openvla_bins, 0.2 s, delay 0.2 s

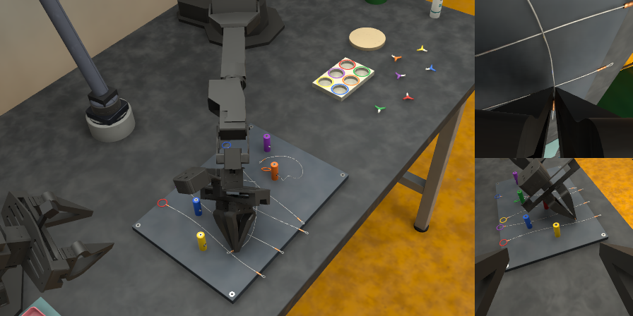R -203 105 785, 68 1 73, 57 61 -55, 66. L -5 153 961, 2 100 4, 64 2 -77, 1. Camera 819, -7 -69 -72

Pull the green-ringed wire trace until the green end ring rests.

128 128 128 128 128 128 255 128 128 128 128 128 128 0
